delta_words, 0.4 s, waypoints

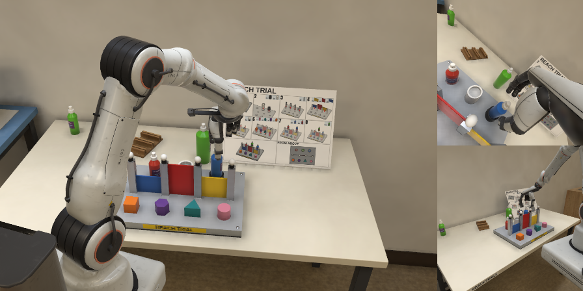R 12 798 1187, -2 100 2, -8 -2 100, 71, tips 22 20 176, 34 112 178, 9 113 178, -14 57 94, -30 55 85. Base. Camera 1736, 1 56 83, 100 -2 0

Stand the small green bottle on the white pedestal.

R left 11 up 30 away 7 tipaway 0 close 1t500500500i500500500m500500500r500500499l500500499 B500500500
